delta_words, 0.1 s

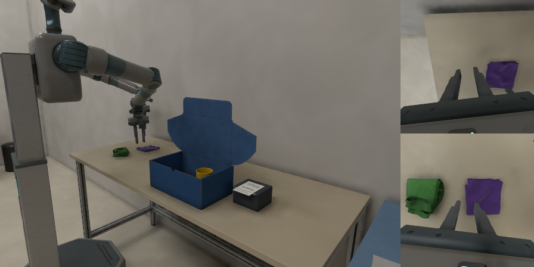R -405 456 1739, 3 100 3, 83 -4 56, 38. L -428 401 1929, 0 100 0, 80 0 -59, 34. Base. Camera 528, 0 23 97, 100 0 0

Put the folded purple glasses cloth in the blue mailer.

R right 1 down 13 ccw 9 tipright 1 L right 0 B500500500
